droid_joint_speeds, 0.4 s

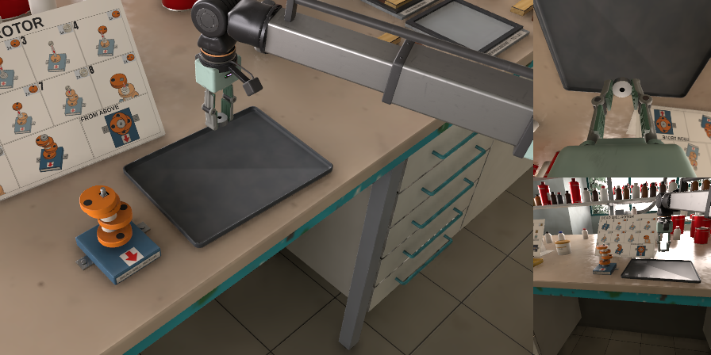R joints 68 95 195 195 0 -94 19, 369 -785 999, -1 0 -100, 100 5 -1, 29. Torso joints 669. Base. Camera 994 -50 1746, -53 -50 -69, -72 70 4

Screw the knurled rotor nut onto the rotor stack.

[-0.19, 0.06, 0.024, 0.024, 0.00, -0.08, -0.50, 0.80, 0.000, 0.000, 0.000, 0.000]
